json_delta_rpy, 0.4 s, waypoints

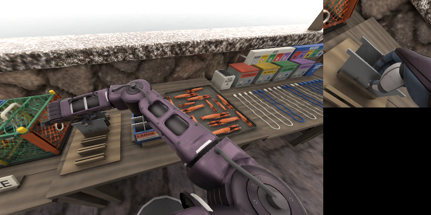R 594 100 98, 0 0 -100, 96 -27 0, 16, tips 13 25 105, 19 54 105, 5 54 105, -8 34 56, -18 33 50. Base. Head -31 44. Camera 122 -42 529, 62 -37 -69, -51 -86 0

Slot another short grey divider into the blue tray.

{"arm": {"position": {"x": -0.1, "y": -0.1, "z": 0.1}, "rotation": {"roll": 0.1, "pitch": 0.0, "yaw": 0.0}, "grip": 0.06, "thumb": {"thumb_x": 0.1, "thumb_y": 6.0, "thumb_z": 0.0}, "index": {"index_x": 0.4, "index_y": -6.1, "index_z": 0.1}, "middle": {"middle_x": 0.0, "middle_y": -6.2, "middle_z": 0.1}, "ring": {"ring_x": 0.0, "ring_y": 0.0, "ring_z": 0.1}, "little": {"little_x": 0.2, "little_y": 0.0, "little_z": 0.1}}, "base": {"forward": 0.1, "left": -0.2, "turn_left": 0.0}}
